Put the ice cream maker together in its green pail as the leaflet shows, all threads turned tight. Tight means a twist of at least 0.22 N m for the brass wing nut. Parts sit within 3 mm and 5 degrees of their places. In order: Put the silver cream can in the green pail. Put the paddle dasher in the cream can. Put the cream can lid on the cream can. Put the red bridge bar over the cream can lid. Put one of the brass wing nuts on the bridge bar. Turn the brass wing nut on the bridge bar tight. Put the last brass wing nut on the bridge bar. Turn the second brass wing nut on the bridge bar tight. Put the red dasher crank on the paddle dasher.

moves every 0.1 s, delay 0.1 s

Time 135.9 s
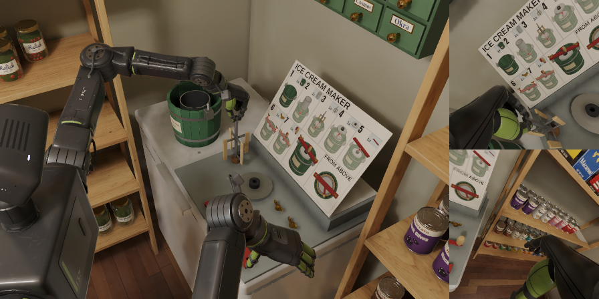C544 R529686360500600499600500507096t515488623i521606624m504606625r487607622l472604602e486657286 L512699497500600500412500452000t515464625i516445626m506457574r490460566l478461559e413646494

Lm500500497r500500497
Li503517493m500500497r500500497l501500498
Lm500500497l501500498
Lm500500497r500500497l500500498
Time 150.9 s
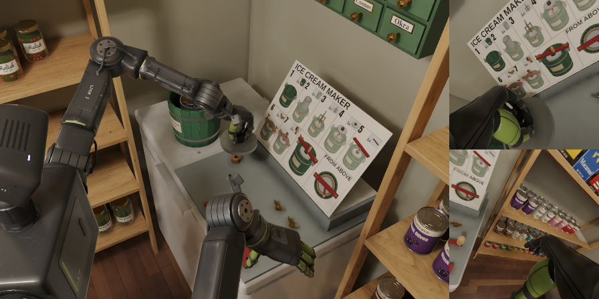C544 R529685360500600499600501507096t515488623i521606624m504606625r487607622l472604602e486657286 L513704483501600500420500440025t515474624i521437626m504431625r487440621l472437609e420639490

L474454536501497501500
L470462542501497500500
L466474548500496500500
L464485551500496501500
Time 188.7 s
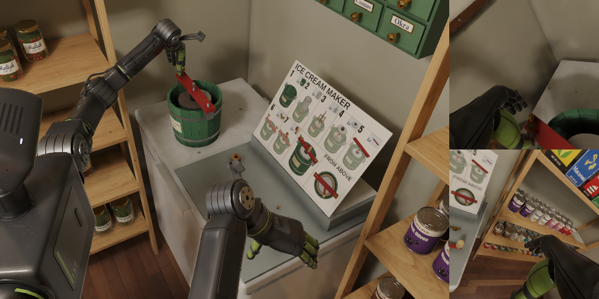C544 R529677360500600499600501507096t515488623i521606624m504606625r487607622l472604602e486649286 L462695567501600500499500400049t515486624i521422625m504422625r487422622l473420609e405676498

Li502507501
Li501508500
Li500510499
Li499510499
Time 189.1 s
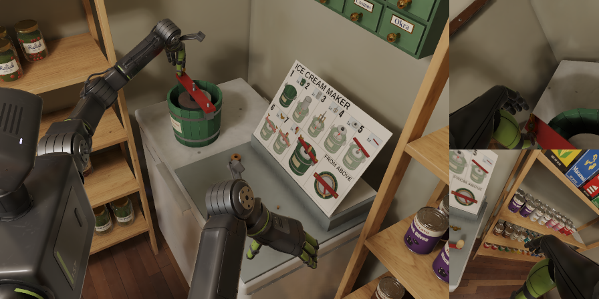C544 R529677360500600499600500507096t515488623i521606624m504606625r487607622l472604602e486649286 L461695567501600500499500400044t514486625i523431626m504422625r487422622l473420609e405676498

Li499510498
Li499510498
Li499510497
Li499509497
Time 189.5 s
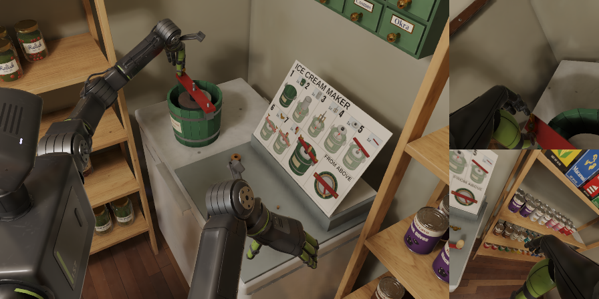C544 R529677360500600499600500507096t515488623i521606624m504606625r487607622l472604602e486649286 L461695567501600500499500400038t514486625i521444624m504422625r487422622l473420609e405676498

hold
hold
L503500498502519505500i500503499
L508501498503539511500i500503500
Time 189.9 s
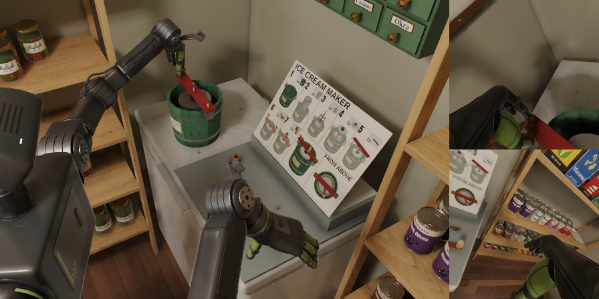C544 R529677360500600499600500507096t515488623i521606624m504606625r487607622l472604602e486649286 L461695568501600500499500400034t514486625i520452621m504422625r487422622l473420609e405676498

L509501496504547512500i500503500
L507499495506547511500
L506499493508547509500
L504499491510547508500
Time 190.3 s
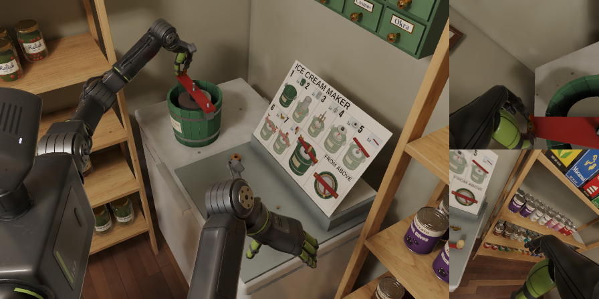C544 R529677360500600499600500507096t515488623i521606624m504606625r487607622l472604602e486649286 L464696567487599510441500419033t513486625i521453622m504422625r487422622l473420609e404679497

L502500490511547506500i500499499
L501500490511544505500i500496500
L500500493507528503500
L500499496503510501500i500502499
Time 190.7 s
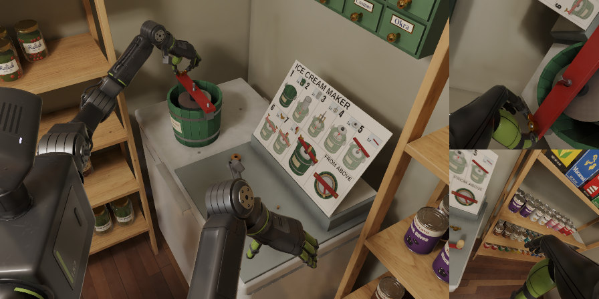C544 R529677360500600499600500507096t515488623i521606624m504606625r487607622l472604602e486649286 L466696565492594534403501474036t517487625i521451622m504422625r487422622l473420609e403685496

Li500506498
Li500509497
Li500509497
Li499510496
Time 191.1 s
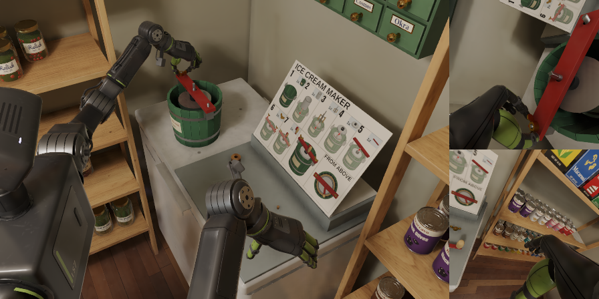C544 R529677360500600499600501507096t515488623i521606624m504606625r487607622l472604602e486649286 L466696565494593537402501483037t518488625i521451622m504422625r487422622l473420609e402686496

Li499509495e505503499
Le509506498
L498500498500495500500t496496500i500500499
L498499500499478500500t499499500i499500500
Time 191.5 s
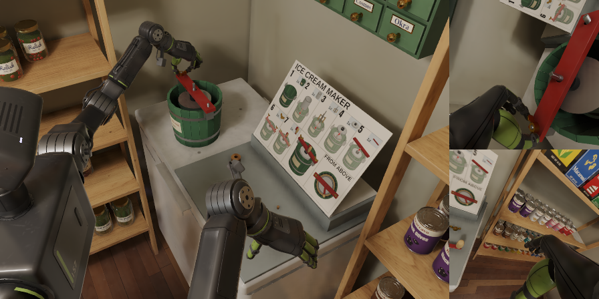C544 R529677360500600499600500507096t515488623i521606624m504606625r487607622l472604602e486649286 L467696565494593537402501482037t518490625i521453622m504422625r487422622l473420609e405688495

L498495502500467501500t500502500i500498501m500498500r500498500l500498500
L499483502500477500500t502504500i500498501
L501472496t501501500i500496501m500501500r500501500l500501500
L508472483499499499500t499495500i500482502m500503500
